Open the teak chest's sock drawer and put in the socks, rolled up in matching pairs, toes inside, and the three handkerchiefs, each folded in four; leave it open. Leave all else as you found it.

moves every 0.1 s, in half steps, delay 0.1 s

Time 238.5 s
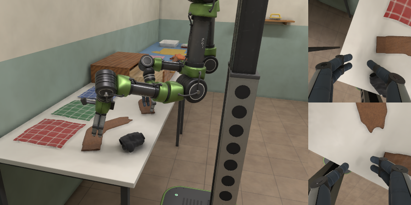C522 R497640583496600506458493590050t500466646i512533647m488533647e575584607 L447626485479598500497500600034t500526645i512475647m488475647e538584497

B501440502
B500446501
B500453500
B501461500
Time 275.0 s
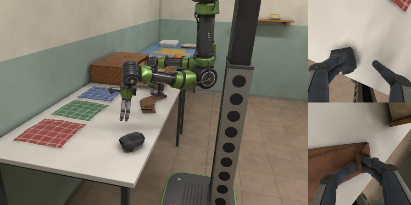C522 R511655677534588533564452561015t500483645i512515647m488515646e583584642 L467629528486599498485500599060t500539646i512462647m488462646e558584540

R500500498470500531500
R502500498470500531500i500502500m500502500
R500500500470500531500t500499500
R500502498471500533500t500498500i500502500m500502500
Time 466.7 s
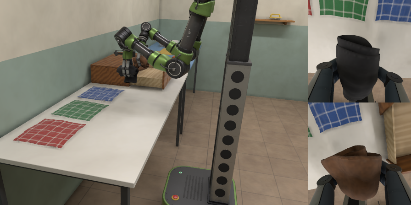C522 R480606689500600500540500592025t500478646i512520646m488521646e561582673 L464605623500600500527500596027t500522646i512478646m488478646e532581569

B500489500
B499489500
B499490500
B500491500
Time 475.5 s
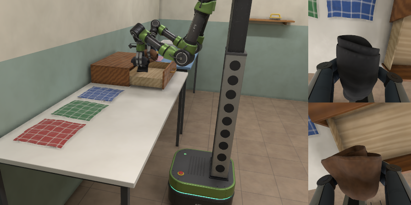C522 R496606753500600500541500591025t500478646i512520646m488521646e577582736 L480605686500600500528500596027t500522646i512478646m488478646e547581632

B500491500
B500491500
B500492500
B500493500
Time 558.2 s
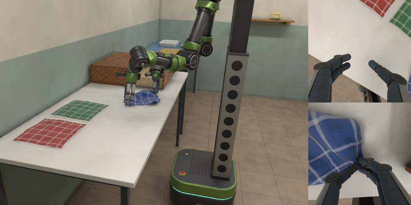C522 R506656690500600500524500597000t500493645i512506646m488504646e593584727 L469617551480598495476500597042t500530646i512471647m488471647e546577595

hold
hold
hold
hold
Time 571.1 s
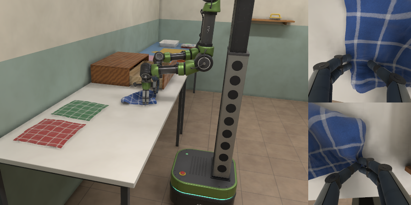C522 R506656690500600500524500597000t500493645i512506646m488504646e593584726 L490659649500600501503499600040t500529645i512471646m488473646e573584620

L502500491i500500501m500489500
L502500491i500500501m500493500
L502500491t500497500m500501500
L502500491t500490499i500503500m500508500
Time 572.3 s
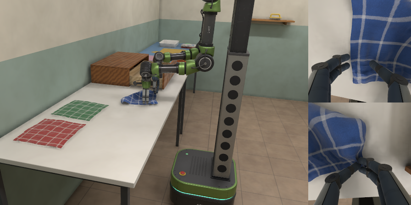C522 R506656690500600500524500597000t500493645i512506646m488504646e593584726 L490655647500600501503499600047t500532645i512468646m488469646e574584620

L502456501
L500460502
L502474501
hold
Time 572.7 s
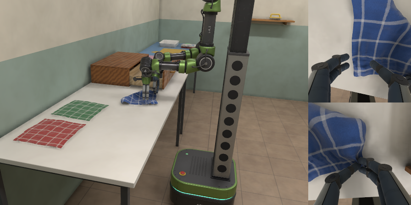C522 R506656690500600500524500597000t500493645i512506646m488504646e593584726 L490649647500600501503499600048t500533646i512467647m488469646e575584620

L502496500
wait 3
L509498502500498500500i500501500
L517498504t500499500
L529500507500494500500t500496499i500504499m500502500
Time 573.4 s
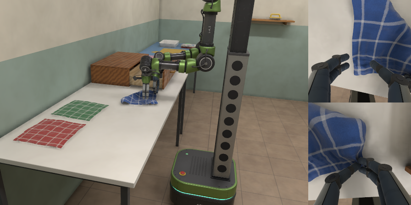C522 R506656690500600500524500597000t500493645i512506646m488504646e593584726 L490648647500600501503499600048t500533646i512468647m488469646e576584620

L537504510500492500500t500497500i500504500
L544508512500488500500i500503499
L548514513500488500500t500494499i500505499m500505499
L546522512500488500500t500499500i500501500m500500501
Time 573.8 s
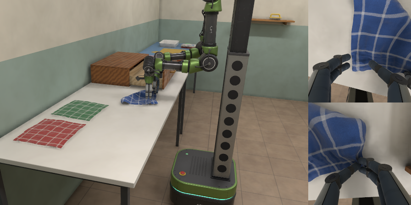C522 R506656690500600500524500597000t500493645i512506646m488504646e593584726 L495648648500600500499500600043t500530645i512471647m488470646e581584619

L541530509500490500500t500495499i500504500m500504500
L532536507t500501501i500500501m500501501
L524540505t500496500i500503500m500503500
L515534503t500502500i500499500m500500501
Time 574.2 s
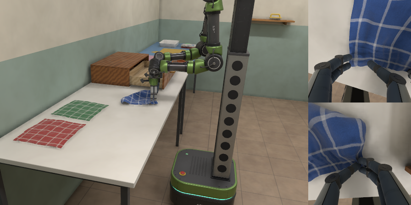C522 R506656690500600500524500597000t500493645i512506646m488504646e593584726 L502653650501600500493500600036t500526645i512474646m488473646e587583617

L508526500t500501500i500499500m500499500
L506516501m500499500
hold
hold
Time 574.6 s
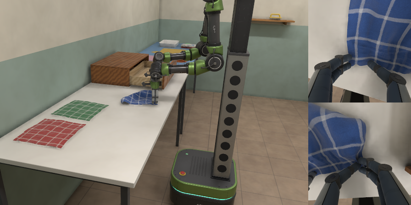C522 R506656690500600500524500597000t500493645i512506646m488504646e593584726 L504658650501600500492500600037t500527645i512474646m488473647e588583617

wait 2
L502500500
L502502500
L500504500
L500504500
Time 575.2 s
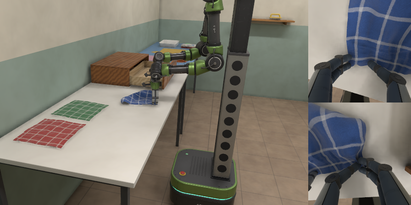C522 R506656690500600500524500597000t500493645i512506646m488504646e593584726 L504659650501600500492500600038t500527645i512473646m488473647e588583617

L500504500
L502504500t500496500i500504500m500504500
L503504503i500505500m500505500
L501504506t500496500
L502504508t500496500i500504500m500505500
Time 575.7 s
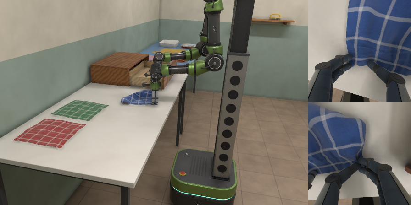C522 R506656690500600500524500597000t500493645i512506646m488504646e593584726 L504659650500600500492500600033t500525645i512476646m488475646e588583617

L502502508t500496500i500504500m500504500
L502502508t500496500i500504500m500504500
L502502508t500496500i500504500m500504500
L502504508i500504500m500504500
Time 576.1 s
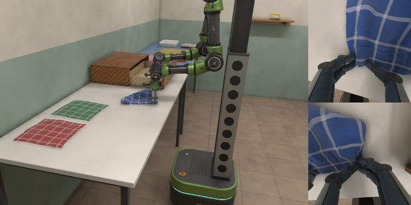C522 R506656690500600500524500597000t500493645i512506646m488504646e593584726 L504659652500600500492500600023t500520645i512480646m488480646e587583617

L502502508t500497501i500504501m500504501
L502502508t500497501i500504501m500504501
L502502508t500497501i500504501m500504501
L502504508t500496500i500505500m500505500
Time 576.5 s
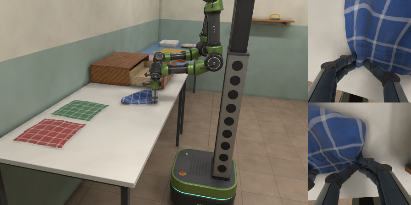C522 R506656690500600500524500597000t500493645i512506646m488504646e593584726 L504659653500600500492500600015t500516645i512485647m488485647e587583617

L502504508t500496500i500505500m500505500
L502504508t500496500i500505500m500505500
L502502508t500496500i500505500m500505500
L502502508t500496500i500505500m500505500
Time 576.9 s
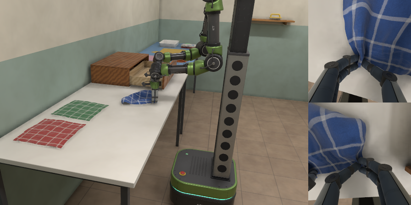C522 R506656690500600500524500597000t500493645i512506646m488504646e593584726 L504659654500600500492500600004t500511645i512490647m488490647e587583616

L502502508t500496500i500505500m500505500
L501504506t500496500i500505500m500505500
Lt500495500i500506499m500506499
L502504501t500499500i500502499m500502499
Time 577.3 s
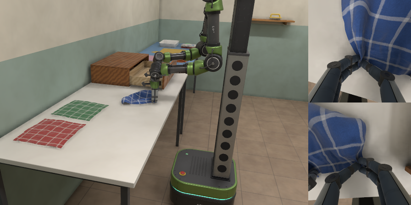C522 R506656690500600500524500597000t500493645i512506646m488504646e593584726 L504659655500600500492500600000t500508646i512493647m488494647e586583616

L502504501t500494497i500507497m500506497
Lt500489494i500511495m500510495
Lt500486493i500513494m500512494
Lm500512495
hold
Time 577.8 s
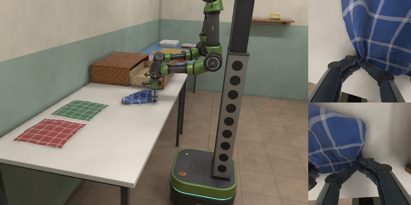C522 R506656690500600500524500597000t500493645i512506646m488504646e593584726 L504659656500600500492500600000t500507645i512494647m488496647e586583616

hold
L501498498500502500500
L499494496500504500500
L496486493500508500500
L493480489500510500500
L491474488498512500500
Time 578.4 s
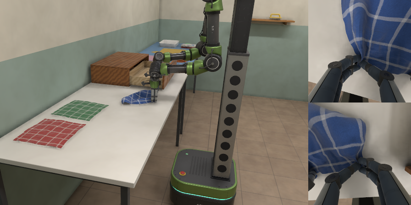C522 R506656690500600500524500597000t500493645i512506646m488504646e593584726 L503658655501600500495500600000t500507645i512495647m488496647e586583616

L491474488498512500500
L492478492498510500500
L494484493500508500500
L497490495
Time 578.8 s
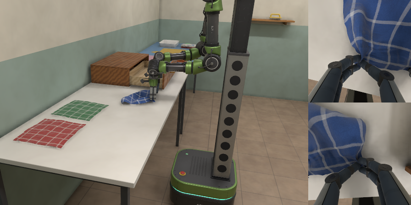C522 R506656690500600499524500597000t500493645i512506646m488504646e593584726 L501654653500600500502500600000t500507645i512495647m488496647e585583617

L499494496
hold
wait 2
R502492501 L500492500
R500482500 L499482502500504500500
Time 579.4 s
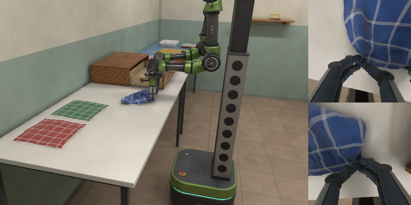C522 R506656690500600499524501597000t500493645i512506646m488504646e593584726 L501653653501600500503500600000t500507645i512495647m488496647e584583617

R500468500 L495470503500506502500
R498458499 L493460504500508502500
R498448499502500501500 L487452505499508502500
R494442501503500503500 L484448504499508504500
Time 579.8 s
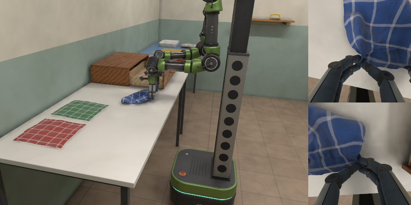C522 R506652690500600499524501597000t500493645i512506646m488504646e593584726 L500649653500600500506500600000t500507645i512495647m488496647e583583618

R490440502501500506500 L479444505499508506500
R484440504502500508500 L477446506501506506500
R479442505502500508500 L473446507501506506500
R475444506502500508500 L469448508501506506500
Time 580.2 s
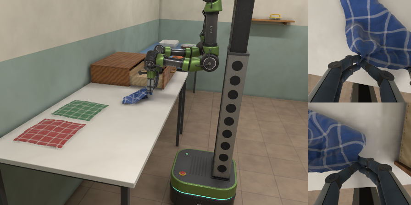C522 R504642690497600500524500597000t500493645i512506646m488504646e594584726 L497640654497600500510500599000t500507645i512495647m488496647e581584618

R471446509501500506500 L469448508500506508500
R471446509501500506500 L469448509500506508500
R471446509501500506500 L469448509500506508500
R471446507502500508500 L471448509502506508500
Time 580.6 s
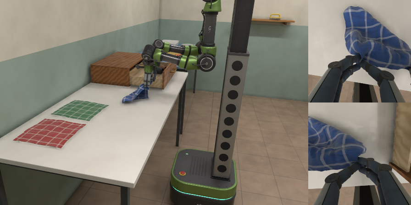C522 R499633691493600501524500597000t500493645i512506646m488504646e591584726 L491632655493600501514500599000t500507645i512495647m488496647e577584619

R471444507502500508500 L471448507502506508500
R473444507502500508500 L473448507502504508500
R475444508502500508500 L473448507502504508500
R475444508502500508500 L473446507501504506500
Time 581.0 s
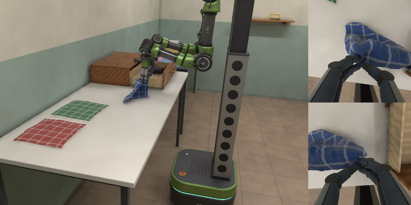C522 R494624692489599502524500597000t500493645i512506646m488504646e587583725 L486623657489599502517500599000t500507645i512495647m488496647e572584620

R475444508504500507500 L473446507502504508500
R475444506504500507500 L473446507500504508500
R473444507502500508500 L473448507500504508500
R475444506502500508500 L473446507500504508500
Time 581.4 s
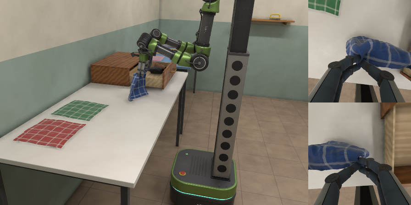C522 R489615694485599504524500597000t500493645i512506646m488504646e583583724 L481614658484599503519500598000t500507645i512495647m488496647e567584621

R473446509502500508500 L473446509502504508500
R473444509502500508500 L473446509502504508500
R475448508502500508500 L475450508502504508500
R479452505502500508500 L477454506
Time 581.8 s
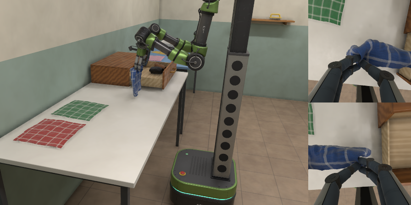C522 R484606695481598505524500597000t500493645i512506646m488504646e579582724 L476606659480598504522500598000t500507645i512495647m488496647e562583622

R483462504 L483462504501502506500
R486470503501500504500 L488470503501502504500
R493482504 L494482501
R499490502500500502500
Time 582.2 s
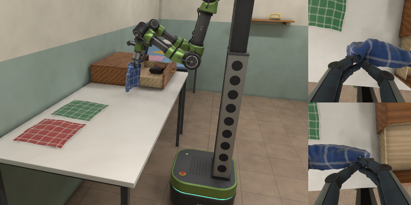C522 R480599696477597505523500597000t500493645i512506646m488504646e575581723 L472599660477597505523500597000t500507645i512495647m488496647e557583623

hold
hold
hold
hold
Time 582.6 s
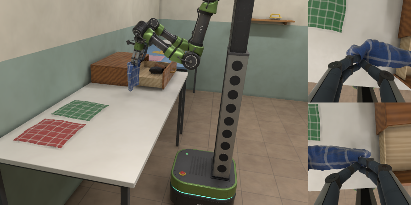C522 R480597696477597505523500597000t500493645i512506646m488504646e574581723 L472598660477597506523500597000t500507645i512495647m488496647e556583623

hold
hold
hold
hold
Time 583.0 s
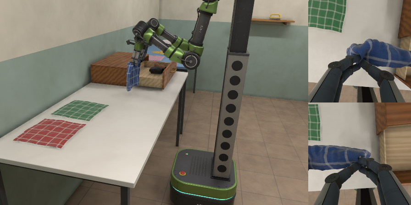C522 R480598696477597505523500597000t500493645i512506646m488504646e574581723 L472598660477597506523500597000t500507645i512495647m488496647e556583623

hold
hold
hold
hold
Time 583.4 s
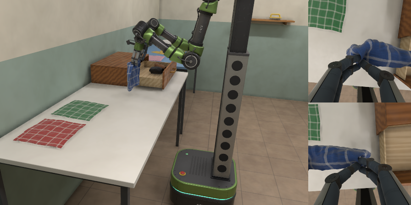C522 R480598696477597505523500597000t500493645i512506646m488504646e574581723 L472598660477597506523500597000t500507645i512495647m488496647e556583623

hold
hold
hold
hold
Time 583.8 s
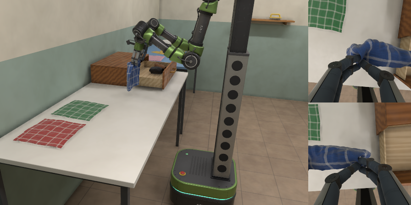C522 R480598696477597505523500597000t500493645i512506646m488504646e574581723 L472598660477597506523500597000t500507645i512495647m488496647e556583623

hold
hold
hold
hold
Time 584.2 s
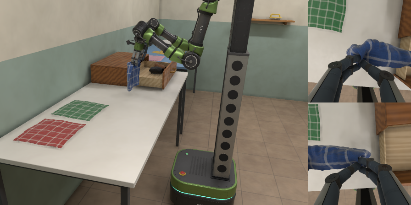C522 R480598696477597505523500597000t500493645i512506646m488504646e574581723 L472598660477597506523500597000t500507645i512495647m488496647e556583623

hold
R498504500 L497502503
R490508502500500498500 L491508504500500498500
R483516504499500496500 L481514505499500496500
R473520509499500494500 L475520506499500494500
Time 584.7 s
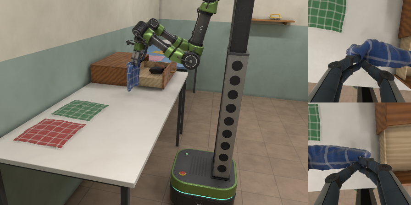C522 R479598696477597505523500597000t500493645i512506646m488504646e574581723 L471599660477597506523500597000t500507645i512495647m488496647e556582624

R467526510498500492500 L467526508498500492500
R465528510498500490500 L465530508498500492500
R464530511498500490500 L463532509498500492500
R464532511498500492500 L463532509498500492500
